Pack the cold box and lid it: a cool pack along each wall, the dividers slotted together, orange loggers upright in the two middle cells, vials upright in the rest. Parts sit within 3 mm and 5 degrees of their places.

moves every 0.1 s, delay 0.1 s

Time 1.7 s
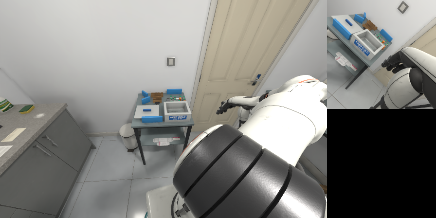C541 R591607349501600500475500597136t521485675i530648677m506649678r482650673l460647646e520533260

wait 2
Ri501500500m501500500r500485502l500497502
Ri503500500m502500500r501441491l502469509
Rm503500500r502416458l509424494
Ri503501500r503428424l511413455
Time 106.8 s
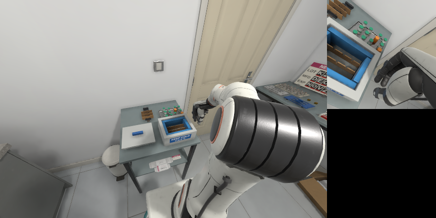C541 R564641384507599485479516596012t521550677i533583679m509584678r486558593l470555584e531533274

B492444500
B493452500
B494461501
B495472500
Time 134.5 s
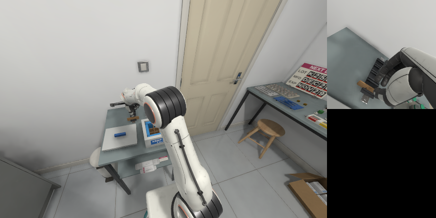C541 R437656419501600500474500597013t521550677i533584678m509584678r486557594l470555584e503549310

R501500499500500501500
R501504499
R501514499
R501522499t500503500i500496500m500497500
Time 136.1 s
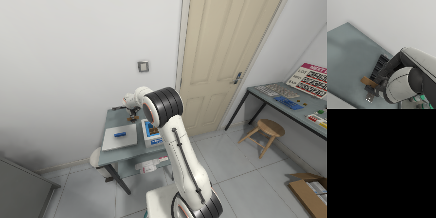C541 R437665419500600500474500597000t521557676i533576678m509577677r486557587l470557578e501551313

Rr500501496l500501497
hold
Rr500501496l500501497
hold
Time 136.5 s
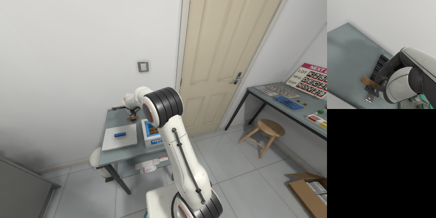C541 R437665419500600500474500597000t521557676i533576678m509577677r486558583l470558575e501551313

R501496499r499501497l500501497
R501491499
R501485500500499500500r500502498
R501479500500497501500
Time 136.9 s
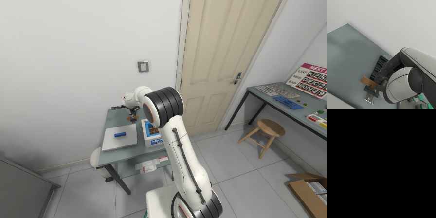C541 R437662419500600500473500596000t521557676i533576678m509577678r486559580l469559572e502550312

R504472498500493501500
R509465495500488500500r499502499
R514465493500485500500
R517475491499484501500
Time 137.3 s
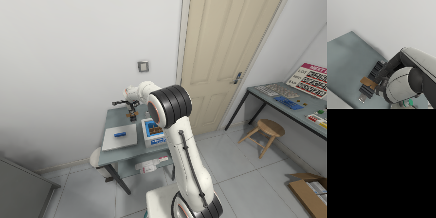C541 R440648418500600501458499591000t521557676i533576678m509577678r486561579l469559572e508545307

R519487490499486501500
R519492490500487501500
R521491490500487501500
R523491489499487501500
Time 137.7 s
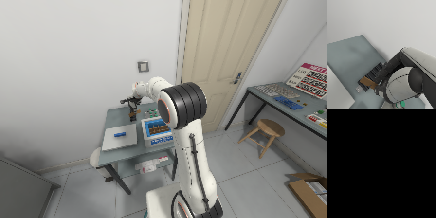C541 R448644413499600501440499580000t521557676i533576678m509577678r485561579l469559572e515541303

R524492487499488501500
R525493487499488501500
R528492485499487501500
R536489482499483500500
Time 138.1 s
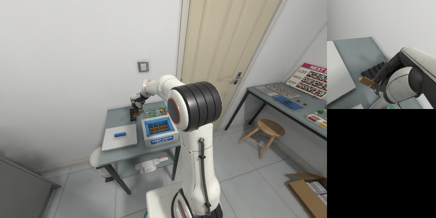C541 R456641409498600501428498569000t521557676i533576678m509577678r485561579l469559572e519539300

R542486478500479500500
R546485476500477501500
R548485475499476501500
R548486475498476501500
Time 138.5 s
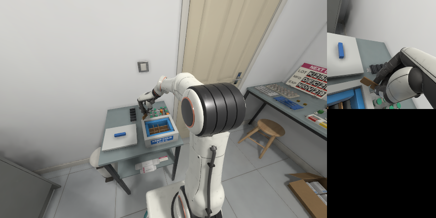C541 R474635399497600502410496543000t521557676i533576678m509577678r485561579l469559572e526536294

R548486475498476500500
R546488476498475499500
R543491478498474499500
R536505481497474499500
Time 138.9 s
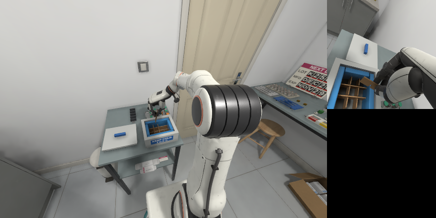C541 R495629388495600502400495503000t521557676i533576678m509577678r485561579l469559572e532536292

R529517485497477499500
R517525491497482499500
R507523496498487499500
R502515499
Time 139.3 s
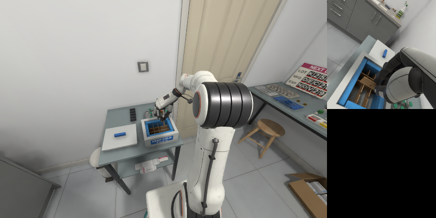C541 R503638383495600500403495476000t521557676i533576678m509577678r485561579l469559572e533538300

hold
hold
R501499498
R501500499
R502501501499502501500
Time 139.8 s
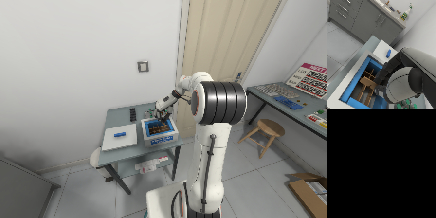C541 R503639383496600499403495474000t521557676i533576678m509577678r485561579l469559572e533539302

R503504502499504502500
R503514501500504501500
R502524499
R501528498500500500500
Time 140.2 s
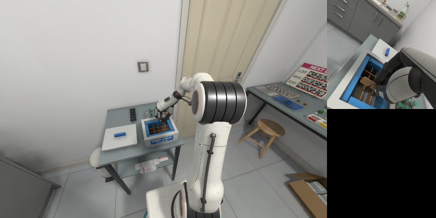C541 R504643384494600498402494479000t521557676i533576678m509577678r485561579l469559572e533540304

R500525499
R500518499
R500510499
R500505499
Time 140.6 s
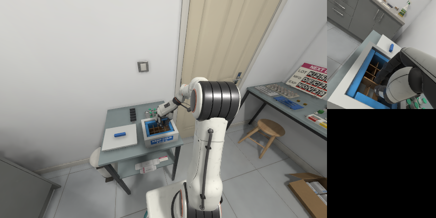C541 R504653384494600497402493479000t521557676i533576678m509577678r485561579l469559572e534542308

R501504499
R501502499
hold
hold
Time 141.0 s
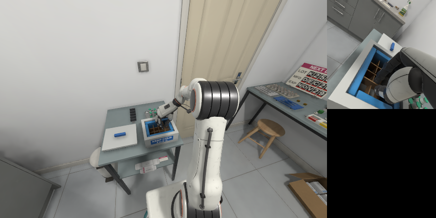C541 R504655384494600498403494479000t521557676i533576678m509577678r485561579l469559572e534542308

hold
hold
R500500499
hold
R500500499
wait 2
Rt501507498i499496499m499497499
R500499499t500502500i500499500m500499500
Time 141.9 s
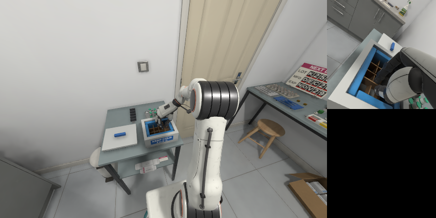C541 R504655384494600498403494479000t521557676i533576678m509577678r485561579l469559572e534542308

Rt500499500i500501500m500501500
Rt500499500i500501500m500501500
Rt500498499i500502499m500502499
Rt500498500i500503500m500503500
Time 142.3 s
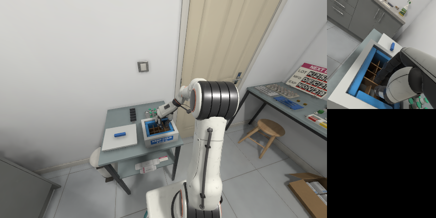C541 R504655384494600498403494479002t521555677i533577679m509578678r485561579l469559572e534542308

Rt500495500i500506500m500505500r500499502l500499502
Rt500496500i500505500r500498506l500498505
Rm500502500r501495507
Rr500498508l501498507
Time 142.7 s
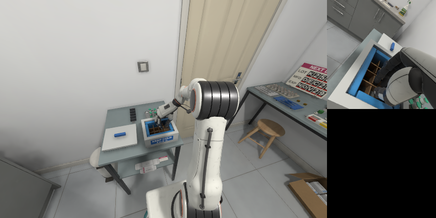C541 R504655384494600498403494479011t521550676i533583678m509583678r486559583l469557575e534542308

Rl501500505
Rr500500506l500500504
R500498499r500500503l500500502
R500495499r500500503l500500502
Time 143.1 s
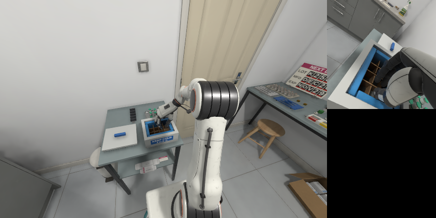C541 R504655384494600498403494479012t521550676i533583678m509583678r486558590l469557581e534542308

R501491499r500500502l501500502
R501485499l501500502
R500483499l501499501
R500489499l501499501
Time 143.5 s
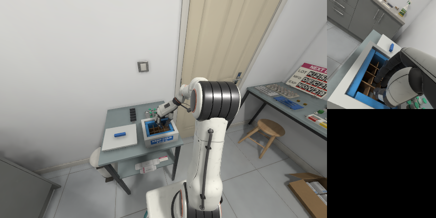C541 R504652384494600498403494479012t521550676i533583678m509583678r486557594l469557584e534541306

R500496499
hold
hold
R500490503t500496500i500504500m500504500
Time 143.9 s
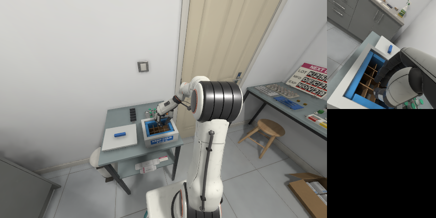C541 R504649384494600498403494479012t521550676i533583678m509583678r486557594l470556584e534541305

R500481509t500492500i500507500m500508500
R498483524500498500500m500507500
R497491538500497499500i500504500
R496496548500496499500
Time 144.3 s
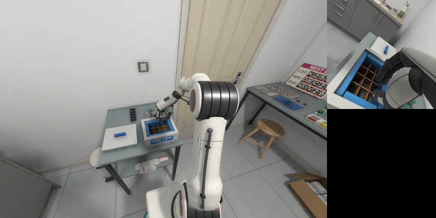C541 R503643392494600498403494477026t521543676i533590678m509590678r486557594l470556584e533542308

R495496550501496499500
R495496550501496499500
R495495549502497500500
R496496544502497500500
